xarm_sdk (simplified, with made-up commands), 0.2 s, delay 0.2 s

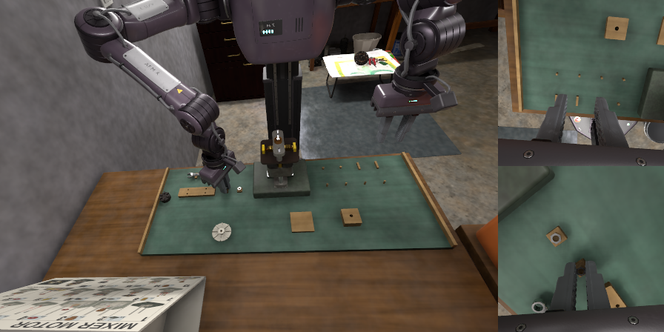R 432 -199 32, 0 0 -100, 88 -47 0, 10. L 451 226 230, 0 0 -100, 3 -100 0, 30. Base. Camera 879 -22 623, -66 -13 -74, -6 99 -13
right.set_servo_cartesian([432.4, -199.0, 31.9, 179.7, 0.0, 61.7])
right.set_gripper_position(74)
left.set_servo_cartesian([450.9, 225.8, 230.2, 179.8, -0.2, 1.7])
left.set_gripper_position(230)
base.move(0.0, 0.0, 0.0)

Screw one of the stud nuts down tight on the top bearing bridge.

right.set_servo_cartesian([433.0, -195.1, 50.3, 179.8, 0.0, 63.7])
right.set_gripper_position(54)
base.move(-0.2, 0.0, 0.0)
